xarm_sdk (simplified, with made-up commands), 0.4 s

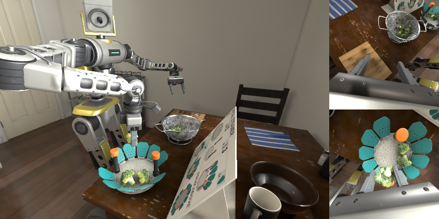R 324 -308 160, -8 4 -100, 46 -88 -7, 47. L 420 277 203, 31 -57 -76, -87 -49 0, 76. Base. Camera 548 -780 484, -19 91 -37, 98 21 1
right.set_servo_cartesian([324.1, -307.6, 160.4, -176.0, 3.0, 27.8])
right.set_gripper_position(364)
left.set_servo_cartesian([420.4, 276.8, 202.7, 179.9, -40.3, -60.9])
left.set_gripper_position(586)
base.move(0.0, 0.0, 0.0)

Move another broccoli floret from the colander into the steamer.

right.set_servo_cartesian([316.1, -312.7, 135.2, -176.1, 3.1, 28.2])
right.set_gripper_position(315)
